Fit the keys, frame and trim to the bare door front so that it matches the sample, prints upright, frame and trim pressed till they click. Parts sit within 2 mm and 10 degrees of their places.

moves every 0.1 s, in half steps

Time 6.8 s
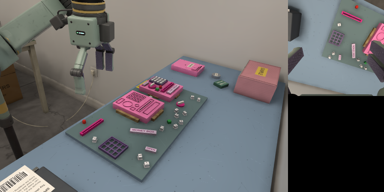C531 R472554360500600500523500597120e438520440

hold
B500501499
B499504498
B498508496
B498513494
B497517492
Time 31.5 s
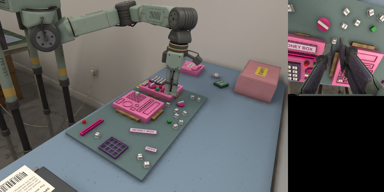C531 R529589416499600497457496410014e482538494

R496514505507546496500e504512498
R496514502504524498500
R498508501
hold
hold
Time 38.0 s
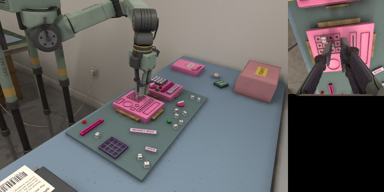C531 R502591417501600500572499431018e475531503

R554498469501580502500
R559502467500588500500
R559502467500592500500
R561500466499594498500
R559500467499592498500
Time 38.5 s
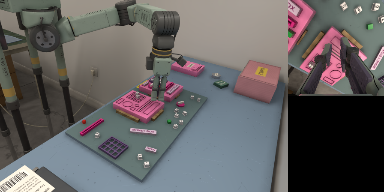C531 R515591409500600500511500401018e483537492

R563500465499594498500
R559500467500590500500
R554500469500584500500
R545500474499568498500
R534502482499550498500
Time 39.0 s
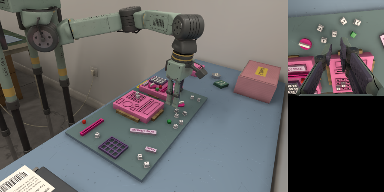C531 R531591400499600500434499425018e488542478

R519504490499532498500
R507502496
hold
hold
R500500500
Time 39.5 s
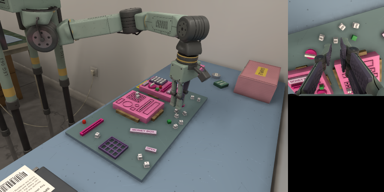C531 R534591399500600500424500435018e488542476

R510498511502496499500
R527498531502486499500
R550496557500472500500
R571498585498458501500
R581500595500452500500
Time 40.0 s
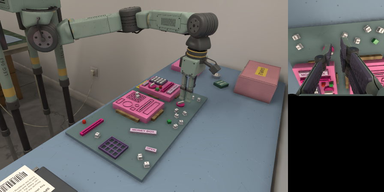C531 R545590413500600500440499420018e487542480

R583502599500452500500
R571502585502458499500
R553502563502470499500
R532502535501482497500
R515502515
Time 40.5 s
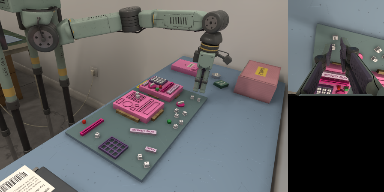C531 R559591429500600500465500406018e487542482

hold
R499500498500500500500
hold
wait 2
R500522500
R500544500500502500500
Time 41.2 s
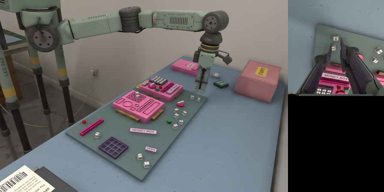C531 R559592429500600500465500406018e487543482

R500550500
R500538500
R500524500
R500514500e503514501
R500508500
